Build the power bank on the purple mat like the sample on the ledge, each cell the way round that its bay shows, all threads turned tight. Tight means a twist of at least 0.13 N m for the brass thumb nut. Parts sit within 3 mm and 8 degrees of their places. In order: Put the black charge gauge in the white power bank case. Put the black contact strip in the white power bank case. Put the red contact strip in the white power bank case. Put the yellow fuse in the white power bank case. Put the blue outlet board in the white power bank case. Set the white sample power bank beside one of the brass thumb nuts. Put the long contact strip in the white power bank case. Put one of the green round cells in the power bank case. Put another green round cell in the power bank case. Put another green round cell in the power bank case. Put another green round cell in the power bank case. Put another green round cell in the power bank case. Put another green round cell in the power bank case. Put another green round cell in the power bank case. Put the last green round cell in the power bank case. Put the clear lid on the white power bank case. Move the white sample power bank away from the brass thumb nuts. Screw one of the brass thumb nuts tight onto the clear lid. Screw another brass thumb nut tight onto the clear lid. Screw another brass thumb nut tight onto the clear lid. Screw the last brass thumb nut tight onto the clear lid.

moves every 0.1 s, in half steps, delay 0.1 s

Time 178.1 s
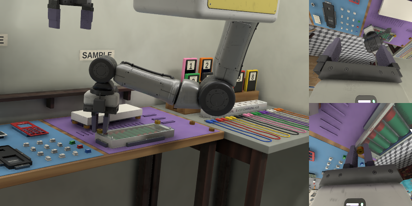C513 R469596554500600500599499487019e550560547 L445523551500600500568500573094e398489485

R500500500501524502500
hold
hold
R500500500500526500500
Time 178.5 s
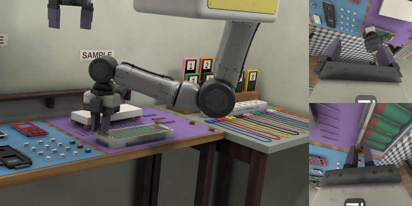C513 R469596554500600500595500469019e550560541 L445523551500600500568500573094e398489485

R500500500500546500500
R500500500500534500500
R500500500500512500500
hold
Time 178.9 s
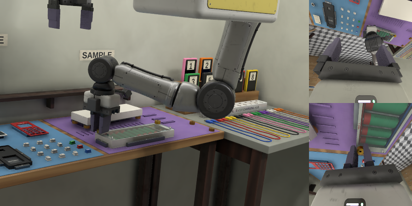C513 R469596554500600500586500450018e549560536 L445523550500600500568500573094e398489485

hold
R500500500500502500512
hold
hold
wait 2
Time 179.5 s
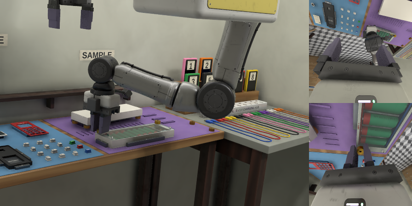C513 R469596554500600500586500449023e549560536 L445523551500600500568500573094e398489485

hold
R500498500e501500508
R500484500
R507470506
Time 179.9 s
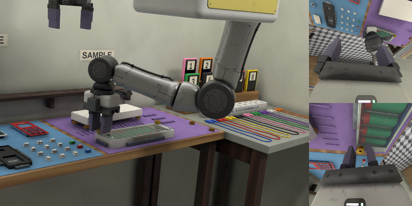C513 R469595554500600500586500448030e549560536 L445523550500600500568500573094e398489485

R532466530500498500500
R563472560500498500503
R585484581499498498500
R595492590e578502549
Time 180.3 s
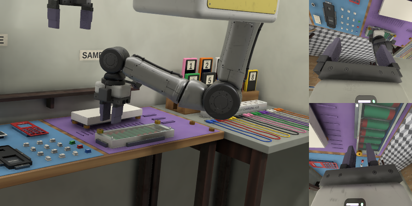C513 R479589562500600500586500449030e554561540 L445523550500600500568500573094e398489485

R597498593500498500500e584498553
R598500595e584492549
R597500593500498500500
R596500591
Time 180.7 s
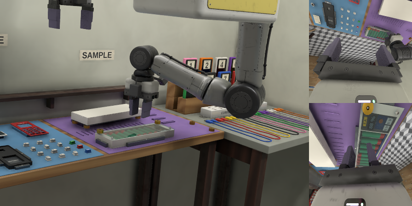C513 R500588582500600500587500450033e571561550 L445523551500600500568500573094e398489485

R598502591502498499500
R598500591
R597500593499498498500e571470543
R594502592499496498500e567466543
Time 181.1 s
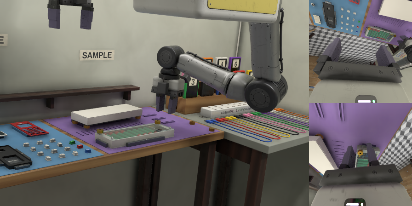C513 R521588602500600500587500451033e587556558 L445523550500600500568500573094e398489485

R586502583e556470534
R577506571e546474526
R559510555
R544512542
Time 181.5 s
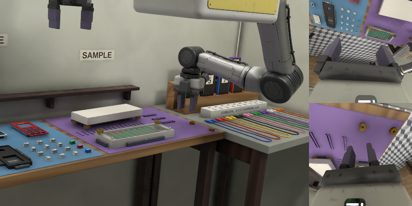C513 R539589619500600500588500453033e600550566 L445523550500600500568500573094e398489485

R526512526
R514510512
R504508505500498500500
R501504502
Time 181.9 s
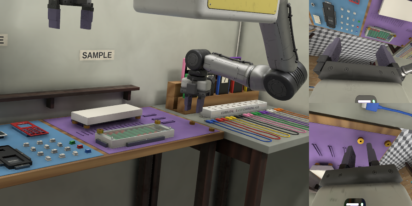C513 R544592624500600500588500453033e603548567 L445523551500600500568500573094e398489485

hold
hold
R499516498
R499532498
R499544498
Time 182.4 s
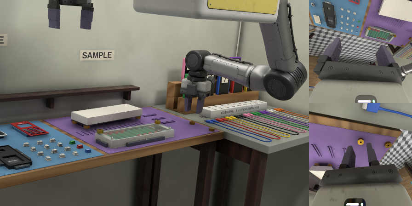C513 R544593624500600500589500454033e603548567 L445523551500600500568500573094e398489485

R500546500
R500534500
R500520500503502501467
hold
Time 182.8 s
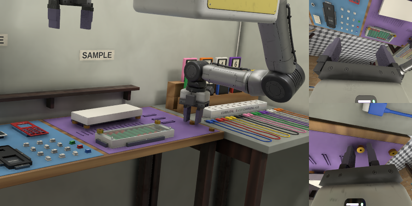C513 R544602624500600499589500454033e601549566 L445523550500600500568500573094e398489485

R502502499500500500500
hold
R500500500
hold
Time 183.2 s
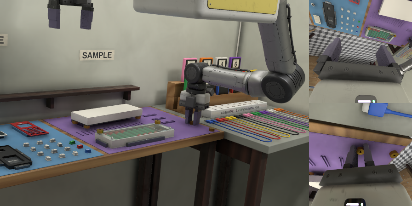C513 R544603624500600500588500453019e601549565 L445523551500600500568500573094e398489485

R500498500
R499484498
R497466493500494500500
R482454464500470500500
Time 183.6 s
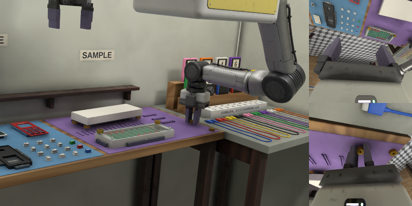C513 R544601623500600500589500454018e601549565 L445523550500600500568500573094e398489485

R464452431500442500500
R448468400500418500500
R442488386500406500500
R441498384497406499500
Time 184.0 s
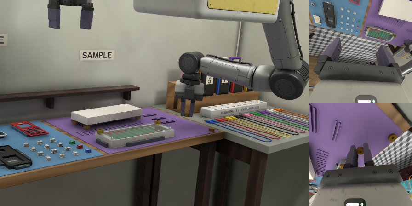C513 R537593610500600501600500490018e606546566 L445523551500600500568500573094e398489485

R448502394497414499500
R456502414498430501500
R464504433500444500500
R476506456500462500500
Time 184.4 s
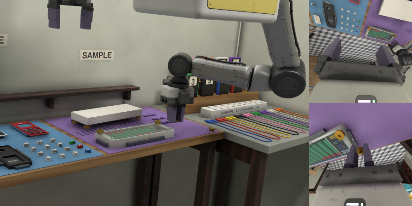C513 R525593586500600500584500555018e605546569 L445523550500600500568500573094e398489485

R486506473500478500500
R494504487498490501500
R498504494498496501500
hold
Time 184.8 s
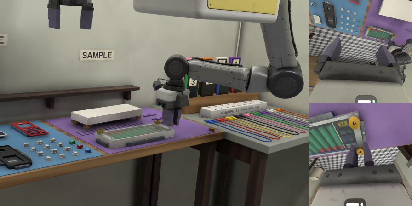C513 R522594581500600500574500567018e603546570 L445523550500600500568500573094e398489485

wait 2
R501502502
R501506502
R500508500
R500506500
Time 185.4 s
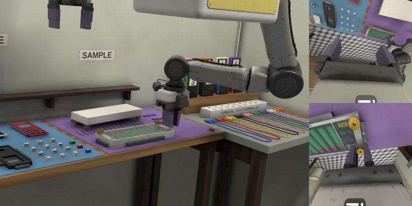C513 R522595581500600500574500567018e603546570 L445523551500600500568500573094e398489485

R500504500
hold
hold
R500500500
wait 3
R500500500500500500510
R500500500500500500504
hold
